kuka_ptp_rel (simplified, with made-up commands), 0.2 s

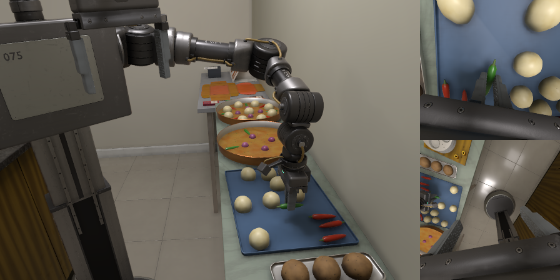R joints 149 -15 -131 79 -35 65 -163, 482 63 486, 0 0 -100, 0 -100 0, 110. L joints 76 55 -97 86 -71 -7 -3, 502 449 59, 0 0 -100, -83 55 0, 14. Torso joints 922. Base. Camera 909 -89 578, -74 51 -43, 59 80 -6

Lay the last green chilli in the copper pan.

R: PTP_REL {A1 -0.11, A2 -0.11, A3 -0.15, A4 -0.25, A5 0.03, A6 0.13, A7 -0.09}
L: PTP_REL {A1 -0.18, A2 8.00, A3 2.19, A4 6.65, A5 -1.88, A6 -0.46, A7 11.27}
L: GRIP(13.1)
